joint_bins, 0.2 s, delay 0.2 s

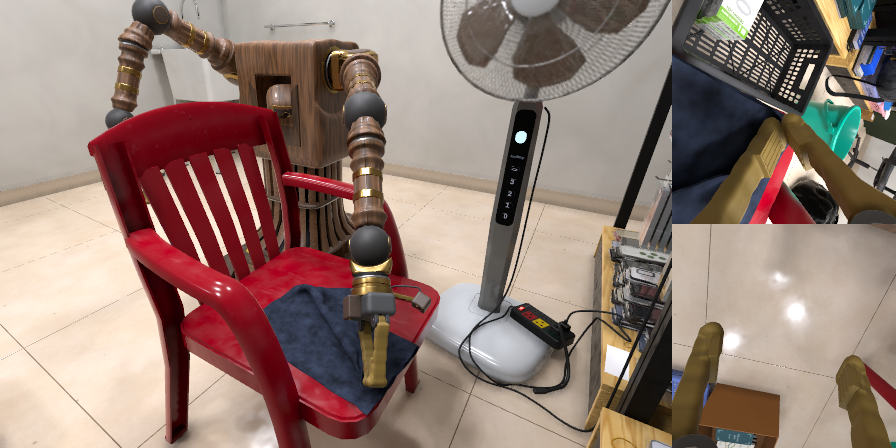R joints 121 1 1 96 -2 -24 2, 475 -239 452, 0 0 -100, 0 100 0, 100. L joints 82 32 3 36 -9 1 -63, 622 624 384, 61 40 -68, 40 59 70, 0. Torso joints 17. Camera 987 797 826, -75 -50 -42, -56 83 0

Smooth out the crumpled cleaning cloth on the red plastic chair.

128 128 128 128 128 128 128 255 160 132 115 163 120 125 121 0 128
